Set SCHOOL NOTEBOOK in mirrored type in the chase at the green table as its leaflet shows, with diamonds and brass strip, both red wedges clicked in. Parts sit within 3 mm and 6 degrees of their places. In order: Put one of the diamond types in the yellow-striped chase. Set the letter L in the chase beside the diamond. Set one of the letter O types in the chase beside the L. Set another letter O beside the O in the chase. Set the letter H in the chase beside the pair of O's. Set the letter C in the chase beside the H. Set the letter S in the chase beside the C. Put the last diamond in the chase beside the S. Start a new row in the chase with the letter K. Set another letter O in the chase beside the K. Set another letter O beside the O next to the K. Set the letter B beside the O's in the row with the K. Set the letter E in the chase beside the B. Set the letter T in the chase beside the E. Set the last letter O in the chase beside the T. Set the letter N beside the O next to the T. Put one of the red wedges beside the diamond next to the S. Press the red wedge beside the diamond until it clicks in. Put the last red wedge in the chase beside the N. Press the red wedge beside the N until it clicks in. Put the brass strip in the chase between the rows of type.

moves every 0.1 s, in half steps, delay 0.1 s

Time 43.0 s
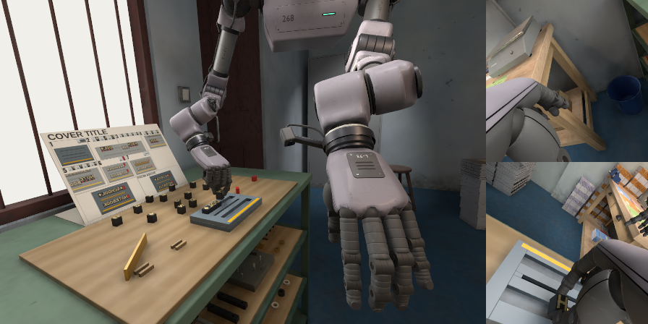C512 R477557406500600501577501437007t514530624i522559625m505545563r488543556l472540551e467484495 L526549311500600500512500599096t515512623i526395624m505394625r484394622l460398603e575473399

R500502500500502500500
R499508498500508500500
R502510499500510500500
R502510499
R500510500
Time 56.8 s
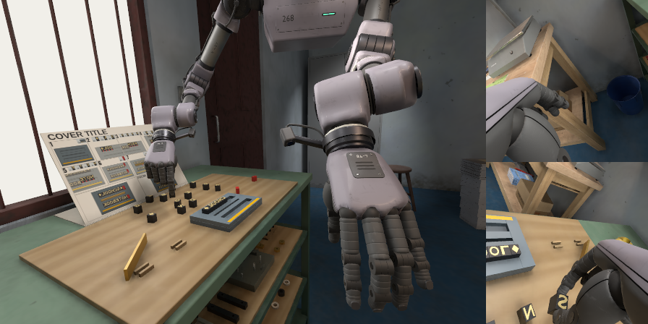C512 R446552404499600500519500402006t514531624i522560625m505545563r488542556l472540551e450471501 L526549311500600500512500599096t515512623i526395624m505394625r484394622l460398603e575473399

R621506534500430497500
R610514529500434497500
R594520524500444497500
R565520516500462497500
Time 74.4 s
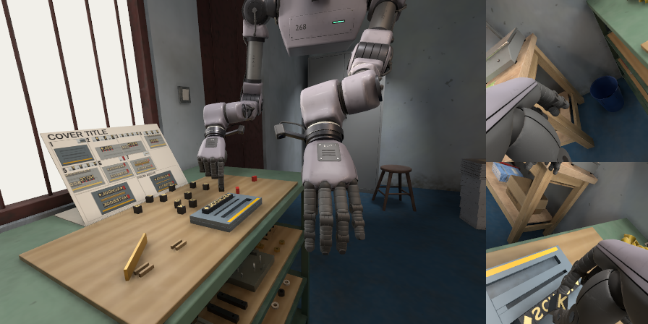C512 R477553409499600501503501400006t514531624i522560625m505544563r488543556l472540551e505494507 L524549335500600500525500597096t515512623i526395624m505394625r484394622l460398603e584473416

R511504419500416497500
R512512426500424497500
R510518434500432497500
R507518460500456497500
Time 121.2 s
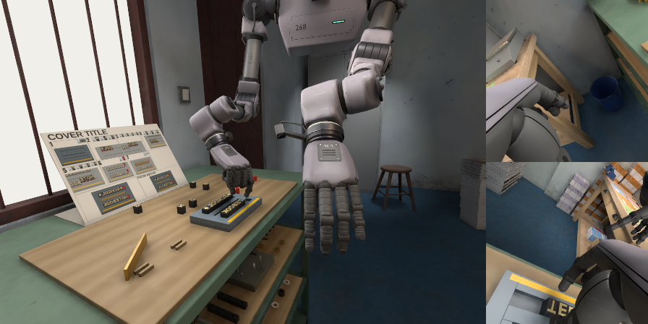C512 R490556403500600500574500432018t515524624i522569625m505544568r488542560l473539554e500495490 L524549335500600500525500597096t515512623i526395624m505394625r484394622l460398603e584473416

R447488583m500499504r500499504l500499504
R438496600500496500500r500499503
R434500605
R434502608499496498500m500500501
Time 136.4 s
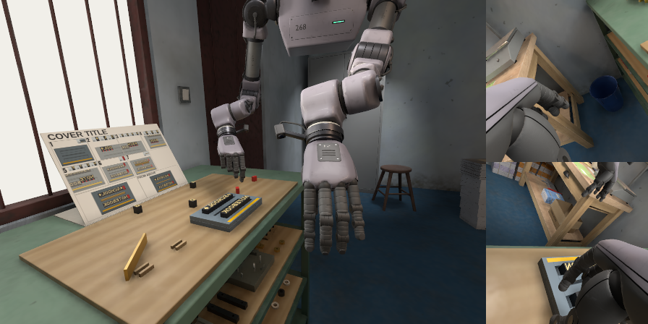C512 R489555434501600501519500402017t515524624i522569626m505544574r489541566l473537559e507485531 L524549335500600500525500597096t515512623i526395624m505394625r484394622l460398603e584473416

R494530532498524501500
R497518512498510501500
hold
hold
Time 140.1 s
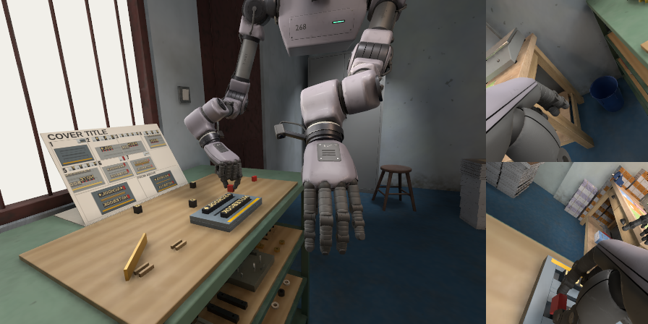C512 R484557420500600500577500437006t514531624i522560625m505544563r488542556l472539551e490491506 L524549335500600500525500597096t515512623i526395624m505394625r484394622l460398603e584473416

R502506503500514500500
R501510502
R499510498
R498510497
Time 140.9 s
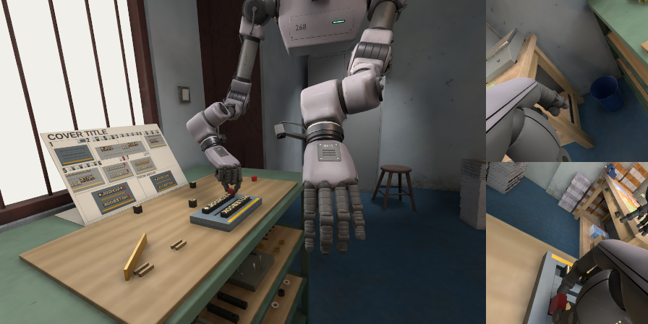C512 R484561420500600500573500431006t515531624i522560625m505545563r488543556l472540550e491491507 L524549335500600500525500597096t515512623i526395624m505394625r484394622l460398603e584473416

R500510500
R501510502
hold
R500502500
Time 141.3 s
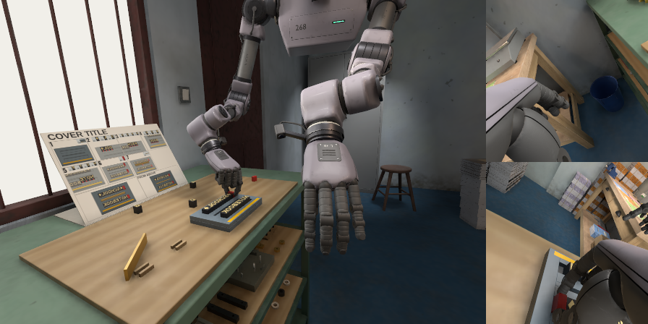C512 R484563420500600500573500431006t515532624i522561625m505545563r488543556l472540550e492492506 L524549335500600500525500597096t515512623i526395624m505394625r484394622l460398603e584473416

hold
hold
R500502500t502509498i499491497
Rt501503499i500497499
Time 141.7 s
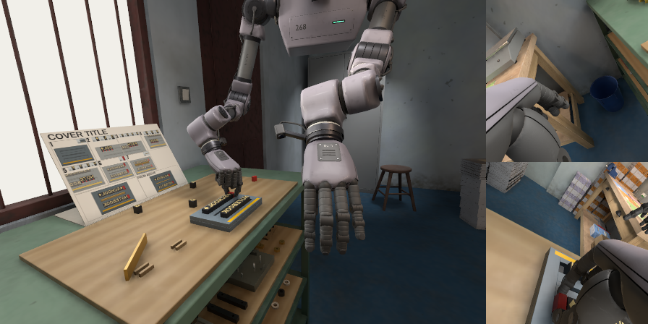C512 R484563420500600500573500431006t515532624i522561625m505545563r488543556l472540550e492492506 L524549335500600500525500597096t515512623i526395624m505394625r484394622l460398603e584473416

Rt500499500i500501500
hold
Ri500501500
R500498500t500499500i500501500
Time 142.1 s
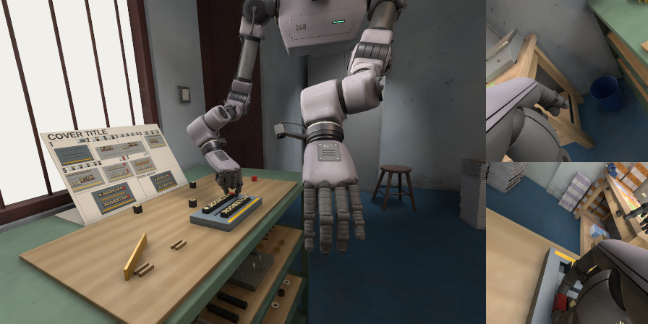C512 R484563420500600500573500431008t515530624i522562625m505545563r488543556l472540550e492492506 L524549335500600500525500597096t515512623i526395624m505394625r484394622l460398603e584473416

R500486500t500497500i500503500
R498476501t500495500i500506500m500499503r500499503l500499503
R490476507m500499507r500497506l500499504
R481482512i500503500m500498507r500497507l500499505
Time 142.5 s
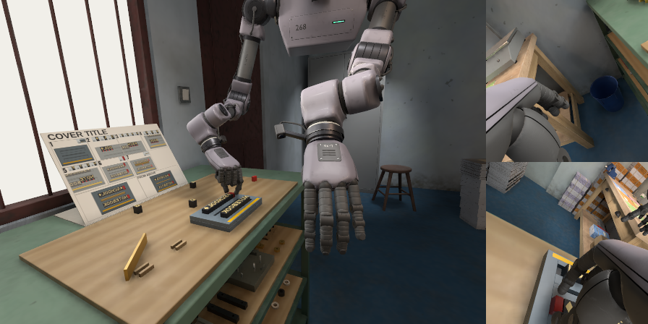C512 R484561420500600500573500431013t515527624i522565625m505545564r488543556l472540551e492491507 L524549335500600500525500597096t515512623i526395624m505394625r484394622l460398603e584473416

R477492513m500500506r500498506l500499505
R478502511m500500505r500500504l500499504
R486510508r500500503l500499503
R494514502l500499502
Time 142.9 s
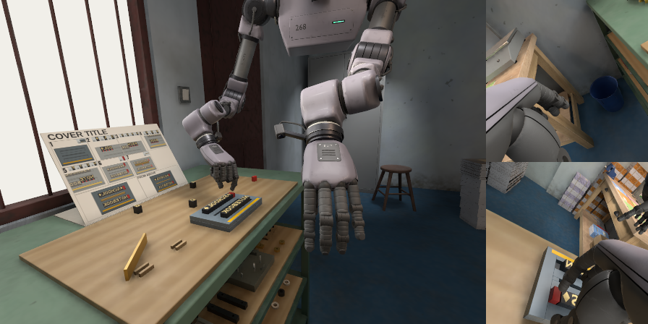C512 R479559422500600500573500431016t515525624i522568625m505543572r489540564l473538557e486489510 L524549335500600500525500597096t515512623i526395624m505394625r484394622l460398603e584473416

R500516500
R502514499
R500516503i500502501
R500516503
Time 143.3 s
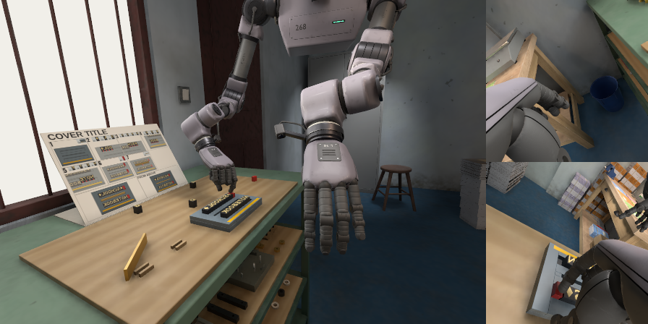C512 R479561422500600500573500431015t515525624i522566624m505543574r489540566l473537559e486489509 L524549335500600500525500597096t515512623i526395624m505394625r484394622l460398603e584473416

Ri500504502
R498512504i500505502
R496498505i500506502
R498486504i501507502
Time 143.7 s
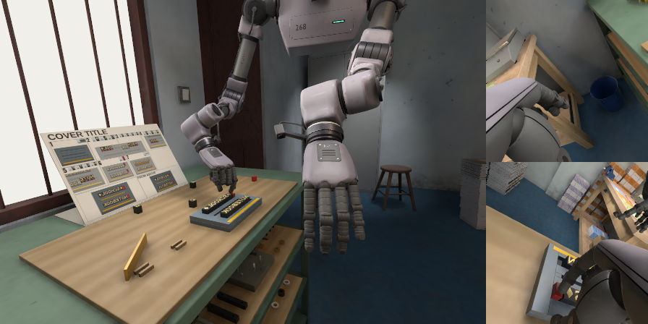C512 R479561422501600500573499431014t515525624i522565625m505543574r489540566l473537559e486489509 L524549335500600500525500597096t515512623i526395624m505394625r484394622l460398603e584473416

R501486502
Ri500499500
Ri500497499
hold
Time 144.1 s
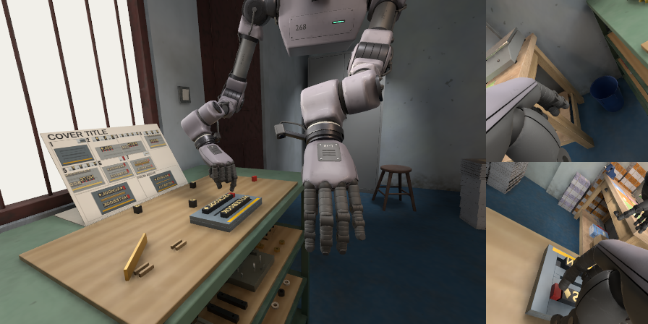C512 R479559423500600500573500431018t515525624i523572626m505543574r489540566l473537559e485488510 L524549335500600500525500597096t515512623i526395624m505394625r484394622l460398603e584473416

R500498500
R500492500
R501486502
R501480504500498500500
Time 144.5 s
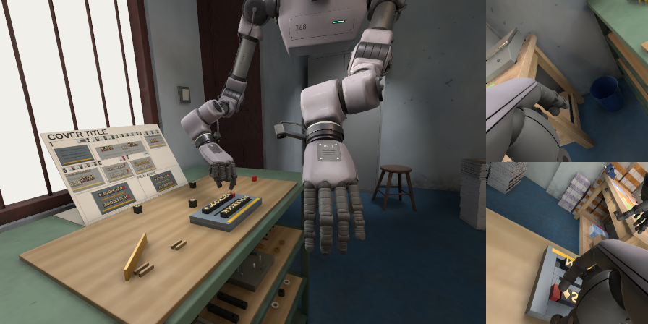C512 R479558423500600500573500431016t515525624i522569625m505543574r489540566l473537559e485488510 L524549335500600500525500597096t515512623i526395624m505394625r484394622l460398603e584473416

R503474510500494500500
R515476529500478500500
R529484555502460499500
R542494581502444499500
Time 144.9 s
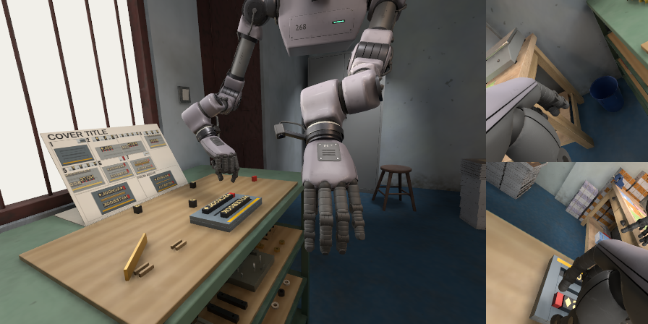C512 R481553428499600500580501441016t515525624i522569625m505543574r489540566l473537559e483486514 L524549335500600500525500597096t515512623i526395624m505394625r484394622l460398603e584473416

R551500597500434500500
R554502605502428499500
R555502606502424499500
R553504603502426499500
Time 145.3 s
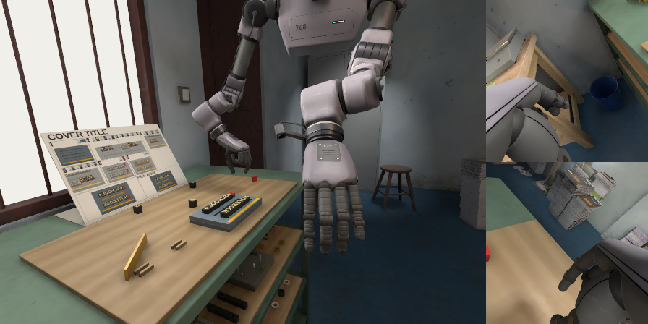C512 R492552449499600500599501487016t515525624i522569625m505543574r489540566l473537559e485483523 L524549335500600500525500597096t515512623i526395624m505394625r484394622l460398603e584473416

R556510603502426499500
R551522594502434499500
R544534582502442499500
R528534554503462500500
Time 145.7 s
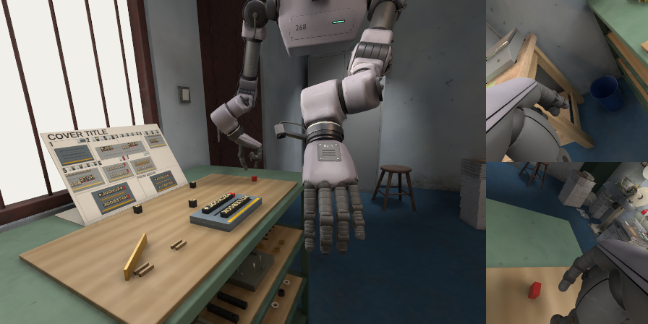C512 R503556471500600499592500538016t515525624i522569625m505543574r489540566l473537559e502484530 L524549335500600500525500597096t515512623i526395624m505394625r484394622l460398603e584473416

R516526528503478500500
R506516511503490500500
hold
hold
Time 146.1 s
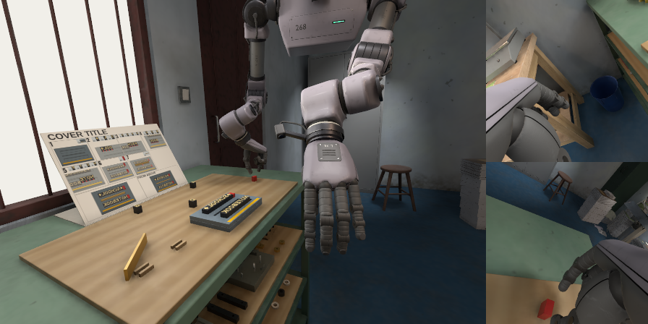C512 R506560476500600500586500552016t515525624i522569625m505543574r489540566l473537559e514486530 L524549335500600500525500597096t515512623i526395624m505394625r484394622l460398603e584473416

R500500500
R500502500
R498512504
R496522505
R497524502
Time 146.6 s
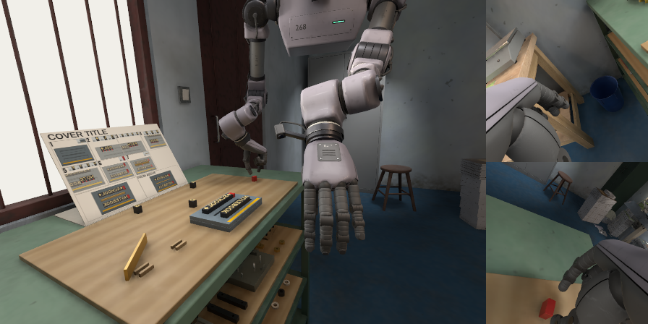C512 R506561477500600500586500551016t515525624i522569625m505543574r489540566l473537559e514486529 L524549335500600500525500597096t515512623i526395624m505394625r484394622l460398603e584473416

R498522501i500499500
R500516500t501503500i500496500
R500510500
R500504500t500503500i499495500
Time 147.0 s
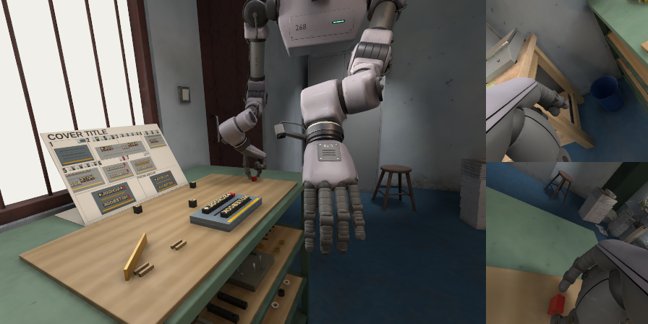C512 R505566477500600501586499551015t515525624i522567625m505543574r489540566l473537559e514487528 L524549335500600500525500597096t515512623i526395624m505394625r484394622l460398603e584473416

Rt500503500i500495500
Ri500495500
Rt500503501i500495500
Rt500500501i500499500
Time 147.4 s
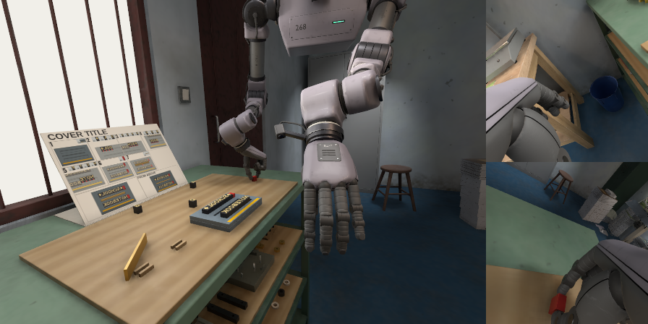C512 R505567477500600501586500551009t515529624i522562626m505543574r489540566l473537559e514487528 L524549335500600500525500597096t515512623i526395624m505394625r484394622l460398603e584473416

Rt500503499i499496498
Rt501508497i499491496m500500497r500500497l500500498
R500498500t501512496i499488496
R500484500m500500497r500500497l500500497
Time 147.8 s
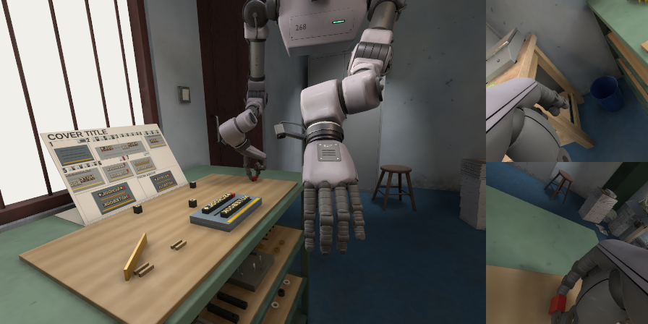C512 R505567477500600501586500551007t515529624i522560625m505543573r489540565l473537559e514487528 L524549335500600500525500597096t515512623i526395624m505394625r484394622l460398603e584473416

R500468500t502512497m500500497r500500497
R499454496500502500500i499489496m500500497l500500498
R498444487500506500500m500500497r500500497l500500498
R494452462500520500500m500500497r500501497l500500498
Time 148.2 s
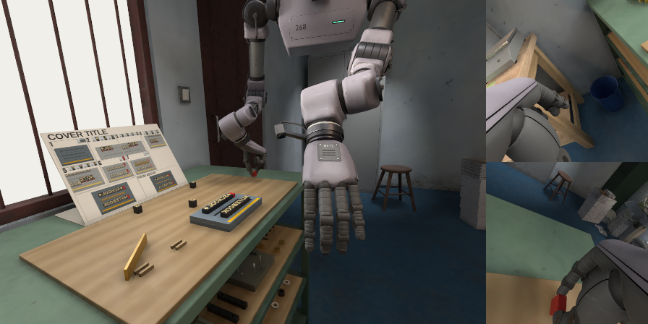C512 R506560477500600500586500551006t514530624i522559625m505543569r489540561l473537556e513485530 L524549335500600500525500597096t515512623i526395624m505394625r484394622l460398603e584473416

R490466434500536500500
R486482402500552500500m500500497r500501497l500501498
R485496384499564498500
R483500375499570498500
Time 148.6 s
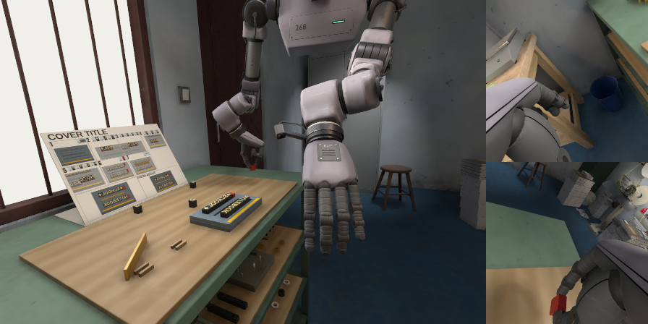C512 R504552463499600501596501527006t514530624i522559625m505543566r488541558l473538554e504487526 L524549335500600500525500597096t515512623i526395624m505394625r484394622l460398603e584473416

R483500375500570500500t503511497m500501498r500501499l500501499
R483502372500570500500
R483506375497568500500
R483512385496564501500t503512497r500501500l500501499
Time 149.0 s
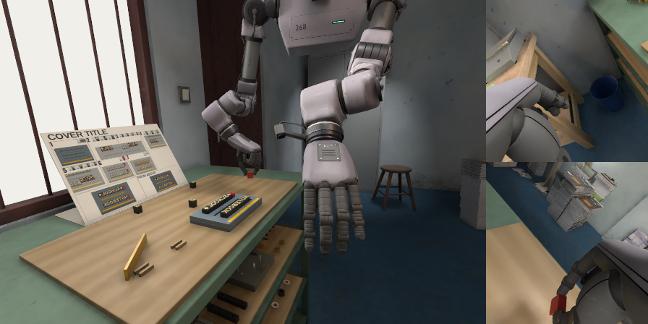C512 R500552435500600502597501475006t514530624i522559625m505544563r488542556l473539552e500492512 L524549335500600500525500597096t515512623i526395624m505394625r484394622l460398603e584473416

R485518401498554501500
R492520433498536501500
R496516465497520502500
R499510488498510501500
